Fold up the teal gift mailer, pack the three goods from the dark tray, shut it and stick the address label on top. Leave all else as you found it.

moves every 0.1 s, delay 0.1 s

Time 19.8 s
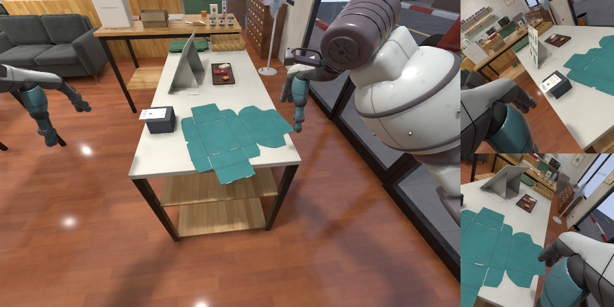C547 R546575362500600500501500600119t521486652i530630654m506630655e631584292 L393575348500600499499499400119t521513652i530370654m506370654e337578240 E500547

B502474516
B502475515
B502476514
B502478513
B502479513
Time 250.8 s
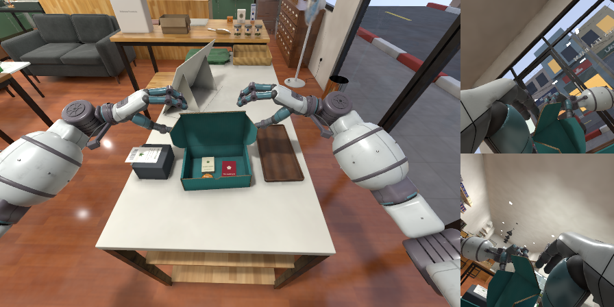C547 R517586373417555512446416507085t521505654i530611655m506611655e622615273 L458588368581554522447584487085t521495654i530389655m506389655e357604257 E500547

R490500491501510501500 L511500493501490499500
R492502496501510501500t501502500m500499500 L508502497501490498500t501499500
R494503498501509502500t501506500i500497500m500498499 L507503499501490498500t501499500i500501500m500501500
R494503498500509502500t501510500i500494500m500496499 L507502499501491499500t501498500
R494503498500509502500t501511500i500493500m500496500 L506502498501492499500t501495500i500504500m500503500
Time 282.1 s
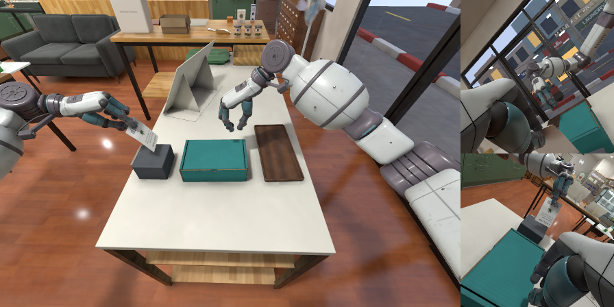C547 R506602379500600500400500499010t521543653i530573655m506574655e609583310 L421592366560578518423563485000t521451653i525435655m509444579e344587249 E500547

L529497502498480506500
L529497501498480505500e487472492
L529498501498481505500e490472498
L528498501498481504500e494478503
L528498501499481504500
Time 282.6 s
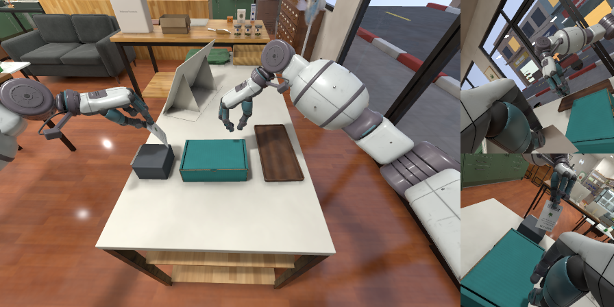C547 R506602379500600500400500499010t521543653i530573655m506574655e609582310 L434590367540586530425550457000t521451653i525435655m509444579e338573246 E500547

L527498501499482504500
L528498501499482503500
L530499500500481502500
L532501499502480501500
L533501497503479500500
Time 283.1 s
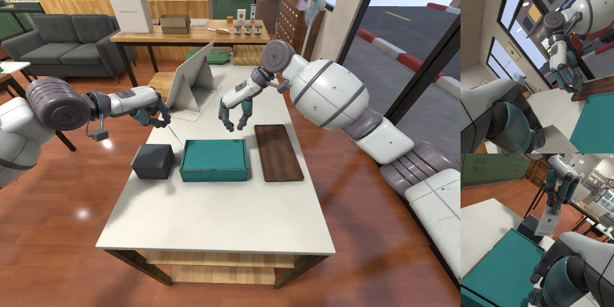C547 R506602379500600500400500499010t521543653i530573655m506574655e609582310 L448590368524590537439543433000t521451653i525435655m509444579e341576253 E500547

L533502496504479499500
L534502496504479499500
L534503496504479499500
L534503496504479499500
L533504494506480499500
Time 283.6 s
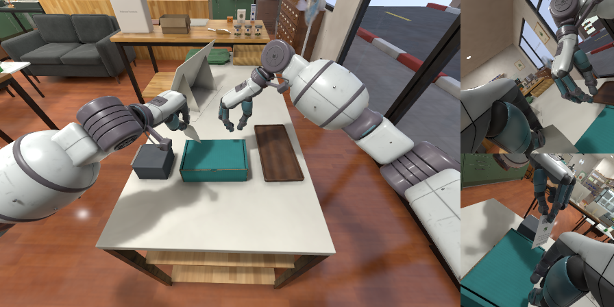C547 R506602379500600500400500499010t521543653i530573655m506574655e609582310 L466591366508588547470548417000t521451653i525435655m509444579e360600267 E500547

L533507491510482499500e552540519
L531509488513484499500
L530511487515485500500
R497500500 L526512488516488500500
R493501499 L520513490518493500500e519524484
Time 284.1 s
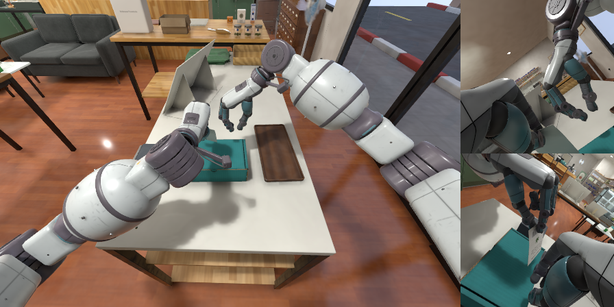C547 R506602379500600500400500499010t521543653i530573655m506574655e609582310 L481594362495578562496562422000t521451653i525435655m509444578e385620274 E500547

R483501498 L514514492520497500500e504517477
R472501498 L512516493521499501500e499514475
R468502498 L510517494521500501500e498513475
R471502498 L508519496521500501500e497510477
R481502498 L507516498517501501500
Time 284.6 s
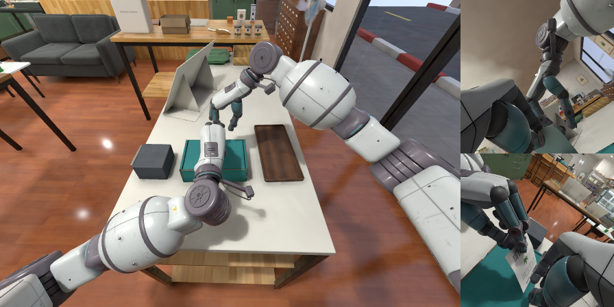C547 R496603378500600500400500499010t521543653i530573655m506574655e602583313 L489600359490553584501585447000t521451653i525435655m509444578e390630264 E500547

L505510499511501501500
R499501500 L502505499505500500500
L501503499502500500500
Lt502493498i501505498
hold
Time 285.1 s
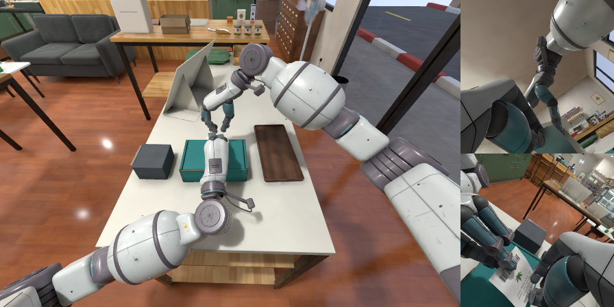C547 R491603378500600500400500499010t521543653i530573655m506574655e599583314 L491604358491537592500593463000t521451653i525435655m509444578e389632259 E500547

hold
R500503499 L501501500500498496500
R500507497 L503503499500494489500
R501511496 L503509497499494488500
R501512496 L502515496497497494500e511509493
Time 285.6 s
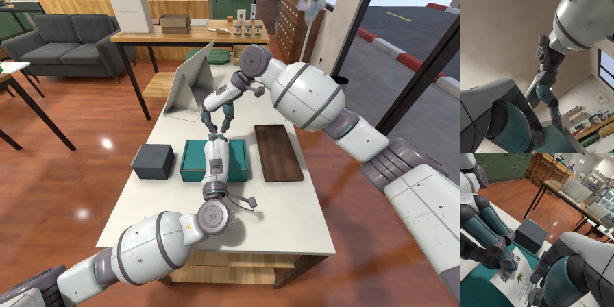C547 R491605377500600500400500499010t521543653i530573655m506574655e599584314 L491605358490538592508592463000t522451653i525435655m509444578e393635258 E500547

R500512496 L500519496495499498500e500503494
R499512495 L499519495494500499500e498502494
R500512495 L500518495494501500500
R500512496 L501515495496501500500
R500509497 L500510496498500500500
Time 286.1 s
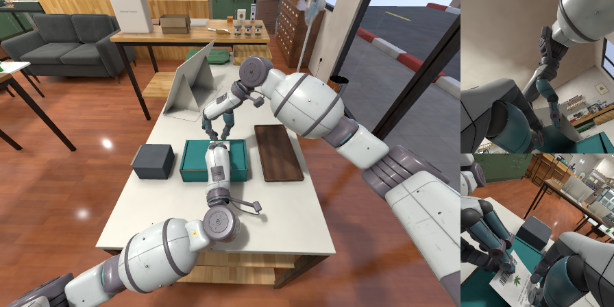C547 R491611375500600500400500499010t521543653i530573655m506574655e601588311 L492614356491546588514588456000t522451653i525435655m509444578e395638254 E500547

hold
L500501500499500500500
hold
hold
R500501500
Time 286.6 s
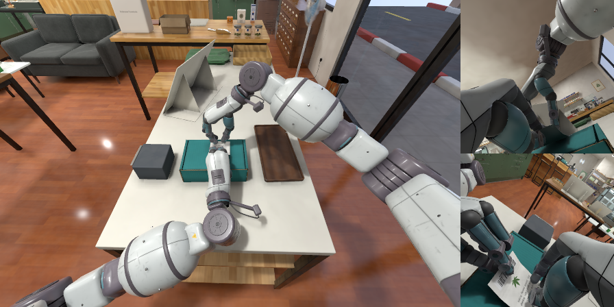C547 R491613374500600500400500499010t521543653i530573655m506574655e601589310 L492617355491548587514587454000t522451653i525435655m509444578e395638253 E500547

R500508497
R500515495
R500516496
R500512498
R500511499
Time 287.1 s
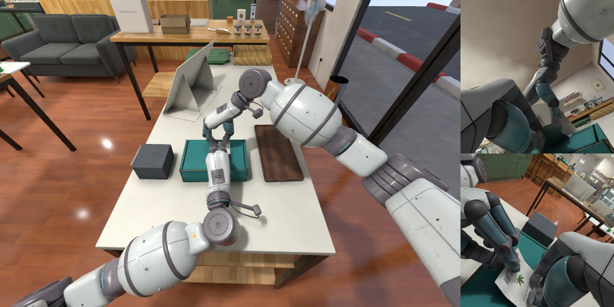C547 R491618373500600500400500499010t521543653i530572654m506574655e601591309 L492617355491548587514587453000t522451653i525435655m509444578e395638253 E500547

R501514499e502502498 Lt501495499i500504499
Ri500503501 L500499500t500498500i500502500
R502512500 L499498501t500499500i500499500
L499497502t500499499
Ri501504502 Lt500496499i500501500
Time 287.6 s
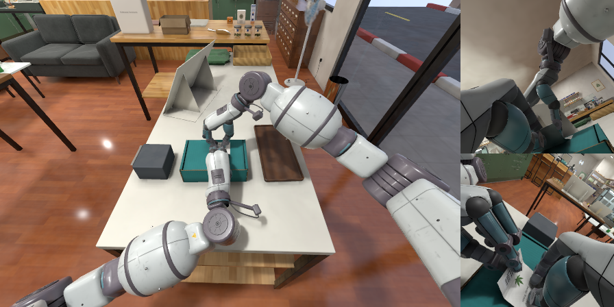C547 R491619373499600500400499499009t521543653i529571654m506574655e602592309 L492616355491548587514587453000t522454654i525434655m509444578e395638254 E500547

L500498501t500496499i500501500
R501512500i501505502 L499498501t500497499i500499500
L499497502t500500498i500495499
Rt500500499i500506501 L499497502t500495498i500497500m500501502
Lt499497498i499496500
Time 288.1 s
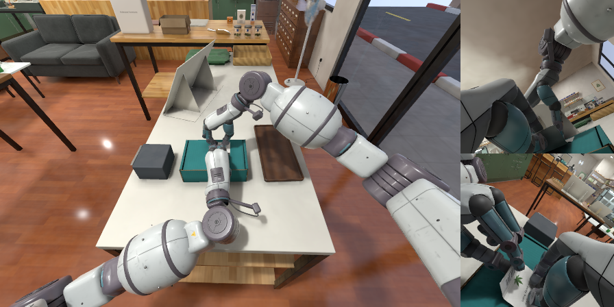C547 R491619373499600500400499499009t522543653i530571654m506574655e602592309 L491615356491548587514587454000t522458654i525432654m509444579e395638254 E500547

Ri500507502 L500498501t499500498i499494500m500500502
Rt499500500 L500498499t499506498i499491500m500503505
Rt500501500i500503501m500499500 L500499498t500508498i499490500m500501508
Rt500505499i500500499m500498499 L500500497t500506498m500500505
Rt500506499i500499500 L500500497m500500503
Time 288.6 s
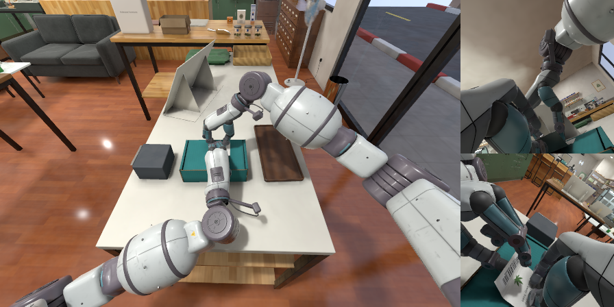C547 R491619373499600500400499499009t522543653i530571654m506573655e602592309 L491615356491548587514587454013t521467652i524421655m509447586e395638254 E500547

L500501496m500500503
L500501495t501498500
L501500493t501497500m500500503
Rt500501500 L501499492t501495500m500500503e498500499
Rt500499500i500502501 L501500491t500494500m500499502
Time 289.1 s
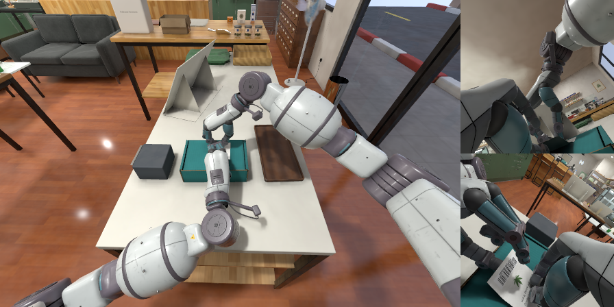C547 R491619373499600500400499499003t522548652i530569653m506572654e602592309 L491615354491548587514588454018t521471652i523419655m509447590e395638253 E500547

Rt499497501m500501501 L501500491t500495500m500499502
Rt498495501i500503501 L501500488t499495500
Ri500503501 L501499483
Ri500503501m500502501 L501499481
L501498483t499496499
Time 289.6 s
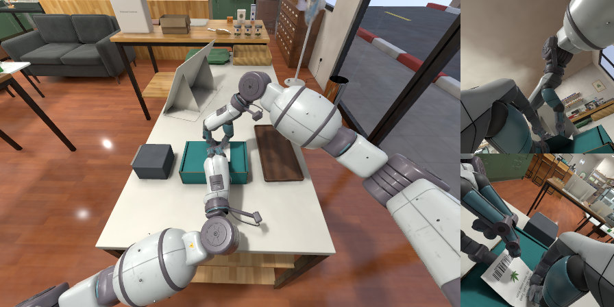C547 R491619372500600500400500499001t525548651i530570653m506570653e602591309 L491615348491547587514588454014t522467654i523419655m509446593e394639250 E500547

L501499488
Lt498496499
Rt497497501i500502501 Lt499500500
Lt500501500
hold
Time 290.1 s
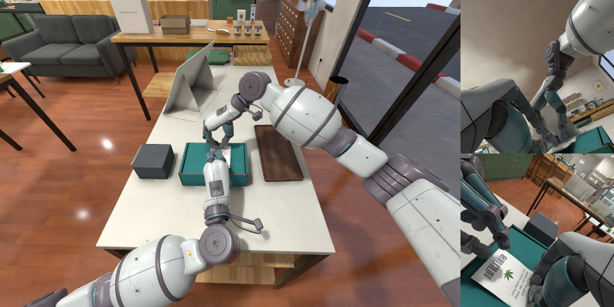C547 R491619373500600500400500499002t525548651i530570653m506571653e602592309 L491614344491548587514588454011t521464653i523419655m509446593e394640248 E500547

hold
L500501503e499498503
Rt497496501 L500502503e499498504
Ri500503501 L500502503
hold
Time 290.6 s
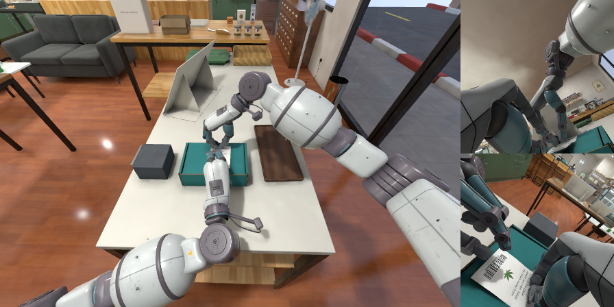C547 R491619373499600500400499499002t525548651i530570653m506571653e602592309 L491614345491548587514587454012t521465653i523419655m509446593e394639249 E500547

hold
hold
L500501496
L498500492
L491494494
L482487500t500502500i499499500
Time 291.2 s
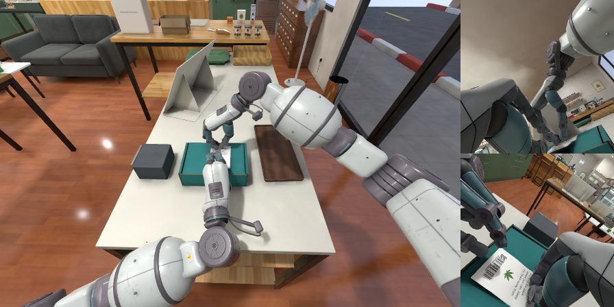C547 R491619373499600500400499499002t525548651i530570653m506571653e602592309 L491614342491548587514587454012t521465653i523419655m509446593e393640248 E500547

L473483507497502501500e470481503
R501509502 L466483513494505501500t500503500i499497500e458470506
R501501502 L461484519491508502500e447459507
R501493499 L458487522489509502500e442450505
R502491485500501500500t498498501 L459486525488510503500t501503500i500497500e443443506
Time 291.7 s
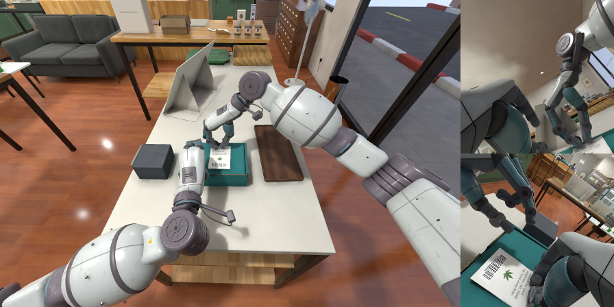C547 R491619373500600500400500499006t523546652i530572654m506572654e602591309 L475606348497556583508583445016t521468653i523416655m509446593e376628248 E500547

R502495472500502500500t499497501i500501500m500501500 L461485526487511503500i500498500e446438505
R503507476500502500500t499498501 L463485528487511503500t500504500i499496500e451436504
R501513490 L463486530487510502500t500502500i500498500e457436503
R500512499 L464489535487510502500t500504500i499496500e465440502
R500505501 L467492538487511502500t500502500i500498500e473446503
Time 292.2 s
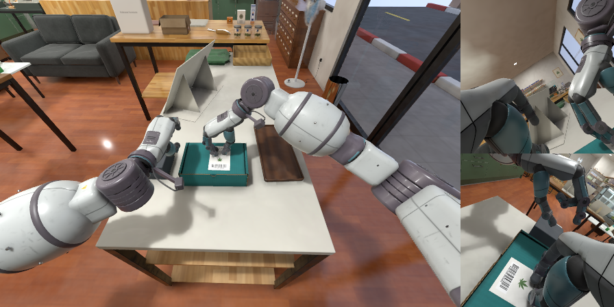C547 R492619365500600501400500502010t522543653i530573654m506573654e606593306 L456600362507573568493568427022t521472653i522412655m509446593e350597252 E500547

R500497501 L469494541487511502500t500505500i499496500e481453506
R500490499 L472496539488510502500i500496500e487461509
R499491487 L481496527492507501500
R500500474 L491498512496504500500i500499500
R500509478 L497499503
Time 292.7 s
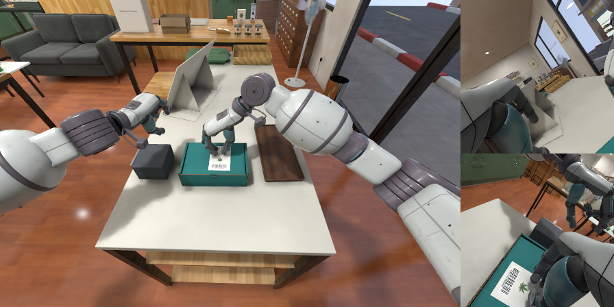C547 R492616362500600500400500501010t521543653i530573654m506573654e607592305 L443597377513584552479554419029t521476653i522407655m509446593e341575254 E500547

R500513491
R500511500
R500504502
R500496501
R500489498
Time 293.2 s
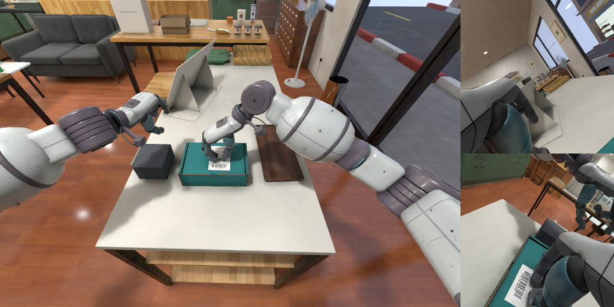C547 R491619357500600500400500502010t522543653i530573654m506573654e609594303 L443597378514585551478553418030t521477653i522407655m509446593e341574255 E500547

R500491488
R500500478
R500510482
R500513493
R500511500 L500501501
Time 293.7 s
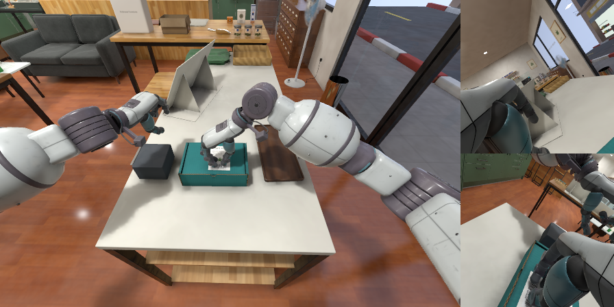C547 R491618351500600500400500501010t521543653i530573654m506573654e611595301 L443597378514585551478553418030t521477653i522407655m509446593e341574255 E500547

hold
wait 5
L500500500
hold
Rt499499500
hold
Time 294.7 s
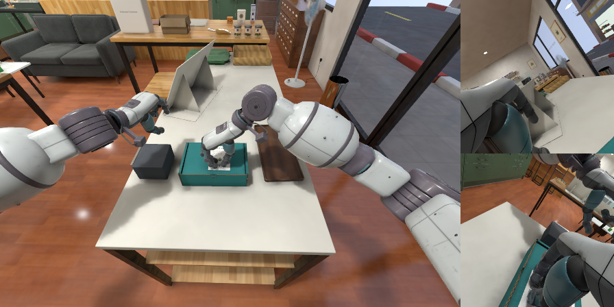C547 R491619351500600500400500501010t522543653i530573654m506573654e611596301 L443597378514585551478553418030t521477653i522407655m509446593e341574255 E500547

hold
Lt500501501i500498501m500500501
Lt500509502i501490502m499501511
Lt500520502i502481501m498485539
Lt500527500i505470498m497449556
Lt500526497i503475497m498433546
Lt500518497i506485498m499448520
Li504494499m500474502
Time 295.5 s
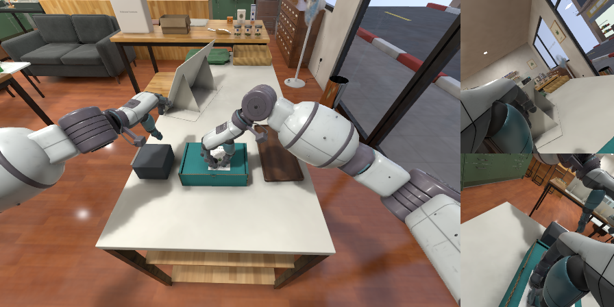C547 R491619351500600500400500501010t522543653i530573654m506573654e611596301 L443597378514585551478553418095t521505654i526376655m506402652e341574255 E500547

Lm500485499
hold
R499498500 L504502512498499503500t500497501i500504501m501500500
R499485500 L513504532496499508500t500494502i500504501m500502500
R506477502500504501500t500499500i500501500m500501500 L521505548494498512500t500488503i500507502m500504500
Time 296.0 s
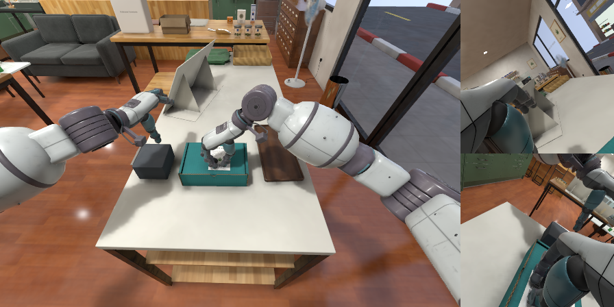C547 R491619350500600500400500501010t521542653i530573654m506573654e611596301 L443597380512585551478552418119t521513652i530371654m506371654e342575257 E500547

R518481502500511501500e520489493 L524505554493498514500t500495500i500503500e541509565
R527488501501517501500t500498500i500502500m500502500 L525505553493498515500t500495500i500505500m500505500e544502564
R530491499501520501500 L525503552494498515500t500495499i500507499m500508500e547499561
R530492499501520501500i500502500m500502500 L523505551494498515500t500492500i500509500m500510500e549497557
R530493500500520501500 L521507553494498514500t500491500i500510500m500511500e550493553
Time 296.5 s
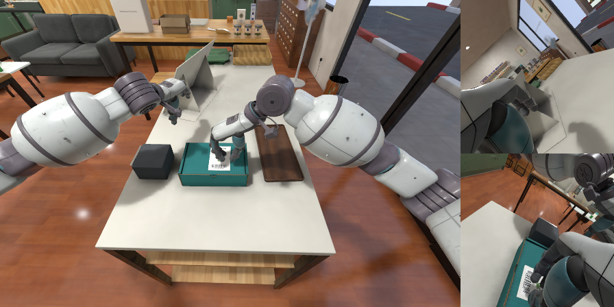C547 R500611350499600501403499523014t521541653i530575654m506575654e621591296 L453601405490591541470536412102t521502654i530381655m506379654e362579287 E500547

R529493501501520501500t501498500i500502500m500502500 L517509554494498514500t500490500i500510500m500511500e551490548
R529495500501520500500 L514511554494498514500t500491500i500509500m500511500e552489544
R530499499501520500500t500498500i500502500m500502500 L512513554494498514500t500490500i500509500m500511500e554487541
R530504498501520501500 L511514555494498514500t500492500i500505500m500505500e558486538
R529507498501520501500t500498500i500502500m500502500 L510513555495498514500t500491500i500505500m500505500e563484536
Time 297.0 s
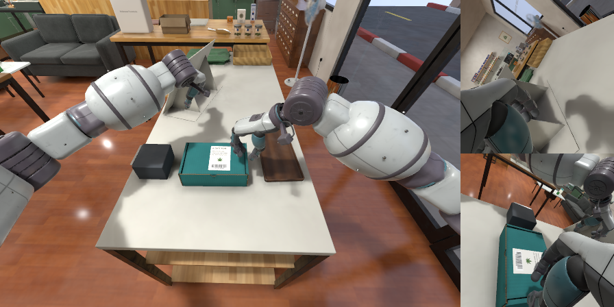C547 R516608350499600502417498556019t521539653i530577654m506577654e634589285 L461606432466590529466517408071t521488654i530396655m506396654e389574312 E500547

R529509497500520500500 L510514555495498515500t500492500i500505500m500505500e569482533
R529509497500519500500t500498500i500502500m500502500 L507514546496499512500t500492500i500508500m500508500e562485527
R530508498501519501500t500498500 L501515531498499508500t500498500i500505500m500505500
R529509497501520501500t500498500i500502500m500502500 L493516517500500504500t500497500i500505500m500505500
R526512496501520500500 L490516509t500497500i500505500m500505500
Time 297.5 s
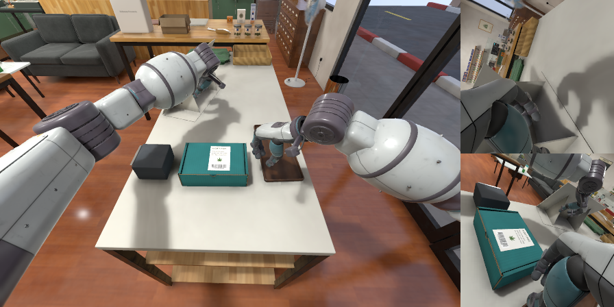C547 R531612349498600504442496582024t521536653i530580654m506580654e644589271 L463613456447583518467500406050t521476654i529406655m506405654e420566326 E500547

R524515496501520500500t500498500i500502500m500502500 L488516505t500496500i500505500m500505500
R524518496501520500500 L489517504t500496499m500501500
R524519496501520500500t500498500i500502500m500502500 L491514503t501490498i500507499m500503499
R524520495501520499500 Lt500499500i500502500m500501500
R521519496501518499500t500498500i500502500m500502500 L499501500i500499500
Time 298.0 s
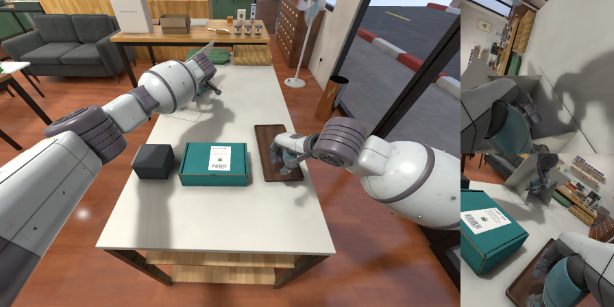C547 R545620347498600506476494597029t521533653i530582654m506583654e650591260 L459621459446582519466500406038t522470653i529413655m506410654e422569326 E500547

R515518496500513500500
R509518498500508500500 Lt500502500
R504518500
R501514500500501499500 Lt500501500
R500507500
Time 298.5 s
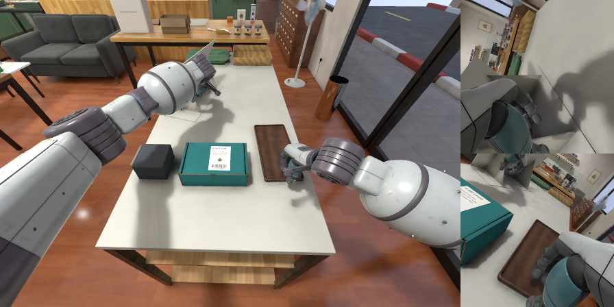C547 R552629346499600507496493600032t521532653i530584654m506584654e651594254 L459621459446582519466500406040t521472653i529412655m506411654e421569326 E500547

hold
hold
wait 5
R500504500t501501500 L497505501t500499500
R500507500t501505499i500498500m500499500e501499499 L493510502t500495499i500503499m500501499
R500510500t500502500i500499500 L491514503t500498500i500502500m500501500
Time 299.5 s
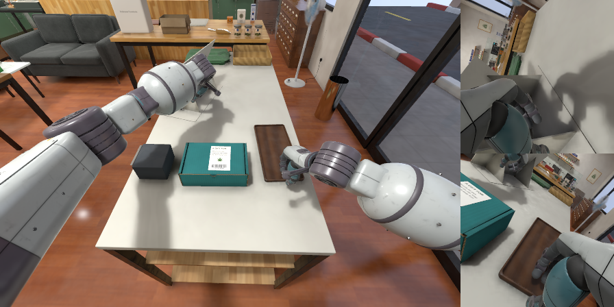C547 R552632346500600507496493600032t521532653i530584654m506585654e650595254 L458622460446582520466500406040t521472653i529412655m506411654e421569326 E500547

R500509500t500503500i500496500m500496500 L491513503t500496500i500504500m500504500
R499509500t500504500i500498500m500499500 L492514503
R500507500t500499500i500500501 L492512503t500497500i500504500m500504500
R500505500t500501500i500499500m500499500 L495507502t500497500m500501500
Rt501507498i500494498m500496499 L498502501t501491498i500506499m500502499
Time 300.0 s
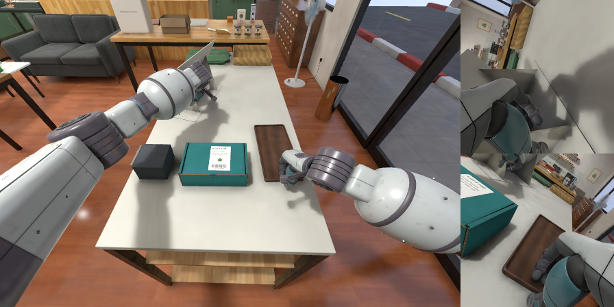C547 R552636346500600507496493600025t522537653i530582655m506582654e650596253 L454629461446582519467500406031t522467653i529417654m506416654e422572325 E500547

Rt500500501i500498499m500499500 Lt500499500i501500500m500502500
Rt500501500i500499500 Lt500497499i500502499
Rt500507498i500495499m500498499 Lt499503501i500499501m500499501
Rt500501500i500500501m500498500 Lt499499501i500503501m500502501
Rt500502501i500498501m500496501 Lt499498501m500504501
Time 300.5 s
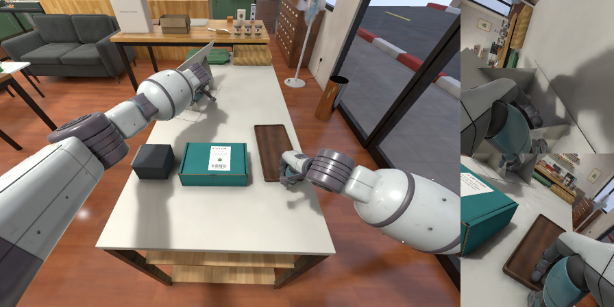C547 R552637346500600507496493600015t522542652i530576653m506579653e650596253 L453629461446582519466500406024t522463653i530420654m506417654e422572325 E500547

Ri500499501m500497501 Lt500496500i500506500m500505500
Rt500503500i500496500m500496500 Lt500495500i500506500m500506500
Rt500504500i500495500m500495500 Lt500495500i500506500m500506500
Rt500504500i500495500m500495500 Lt500496500i500506500m500506500
Rt500504500i500495500m500495500 Lt500495500i500507500m500506500
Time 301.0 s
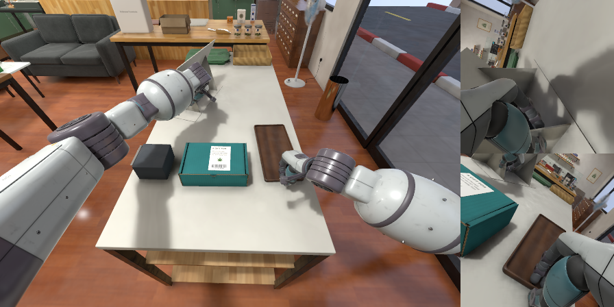C547 R552637346500600507496493600009t522544653i530573655m506573655e650596253 L453629461446582519466500406010t521457653i530428655m506426655e422572325 E500547

Rt500504500i500494500m500495500 Lt500495500i500507500m500506500
Rt499504500i500494500m500495500 Lt500501499i500505499m500506499
Rt500502499i500496499m500499499 Lt500497499i500504499m500502499
Rt501512496i500491496m500497498 Lt501486496i500510496m500503498
Rt502522491i499486493m500494496 Lt503475492i499515494m500505497
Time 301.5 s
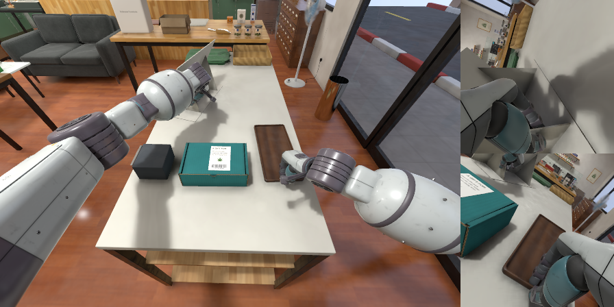C547 R552636346500600507496493600002t522546653i530568655m506569655e650596253 L453629461446582519466500406001t521455653i530435655m506433654e422572325 E500547

Rt503527489i499482492m500492496 Lt503472489i499518492m500507496
L500500500
Rm501492496 Lt503473489i498520491m501508496
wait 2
L504501499499499500500
R500501501 L507501498499498500500
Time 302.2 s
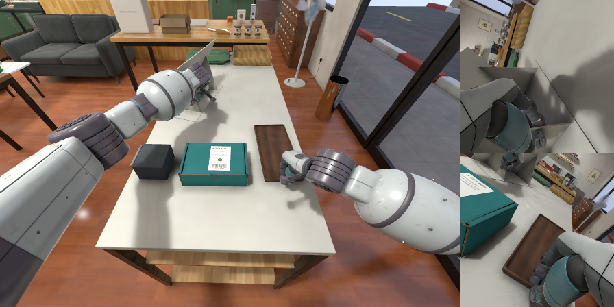C547 R552637346500600507496493600000t522549653i530568654m506568654e650596253 L453629461446582520467501406000t523452653i534436655m507434653e422572325 E500547

R500501508 L509501497500498500500
R501501515 L508501497500498501500
R501501520 L507501498500498500500
R501501521 L508501499499498500500
R500501522 L508501498499498500500
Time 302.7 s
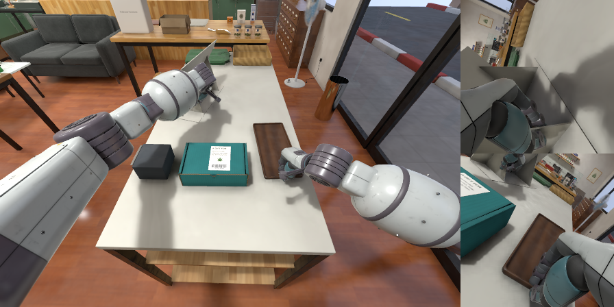C547 R552637351500600507496493600000t522548653i530567654m506568654e649597255 L457629460445582518470501405000t523453653i534436655m507434653e424573326 E500547

R499501523 L509501498499498500500
R497501527e489503517 L508501498500498500500
R494501531500499500500e487504520 L508501498500498500500
R492501534500498500500e484505522 L507501498500497500500e506496502
R491501534e483506522 L508501498499497500500
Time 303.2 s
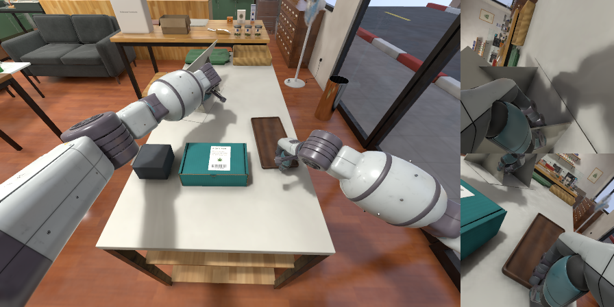C547 R551637364500600507496493600000t522548653i530567654m506568654e643599263 L461629459445582515474501403000t523453653i534436655m507434653e428573327 E500547

R490501534501498500500e482505522 L508501498499498500500
R490501534e482504522 L508501498499498500500i494520491m500507497
R490502531 L508501498500498500500
R491502528500499500500 L508501498500498500500
R491501525 L508501498500498500500
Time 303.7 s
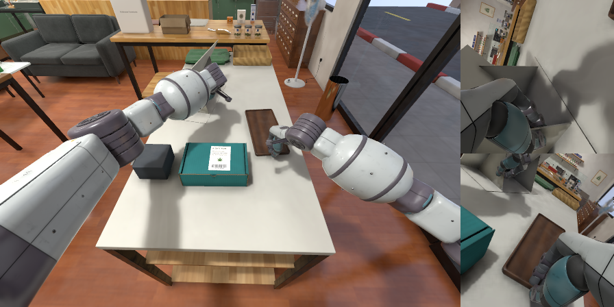C547 R546637381499600507493493600000t522548653i530567654m506568654e634602275 L465629457444582513479500402000t523453653i533436655m506434653e431572327 E500547

R491502523 L508501498499498500500
R494502516 L506501499
R497502509501499500500 L503501500500499500500
L501501500
hold
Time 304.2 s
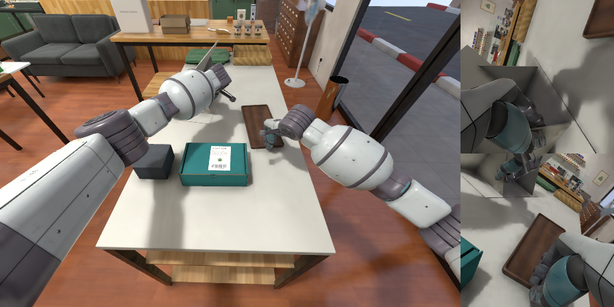C547 R542637391499600507492493599000t522548653i530567654m506568654e628603281 L468629456444582511482500402000t523453653i533436655m506434654e434572328 E500547

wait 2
Lt501486495i497511495m500504498
Lt499500500i500501500m500501500
Lt500501500i500499500m500499500
Li501499500
Lt500500499m500499500
Rt504526489m500492497 Li500499500m500499500
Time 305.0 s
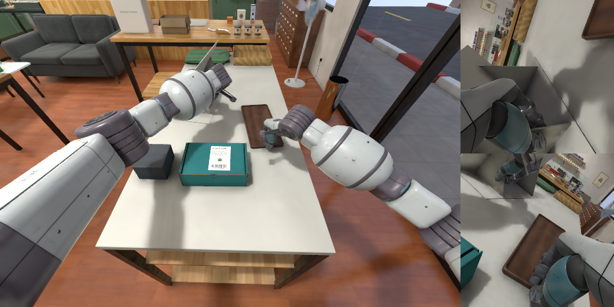C547 R542637391499600507491493599000t522548653i530567654m506568654e628603281 L468629456443582511482500402001t522455653i533434655m506433654e434572328 E500547

Lt500502500i500498500m500497500
Li500498499
Lt500503500i500497499m500497500
Li499494500m500497500
Lt500501500i498495500
Li497497500
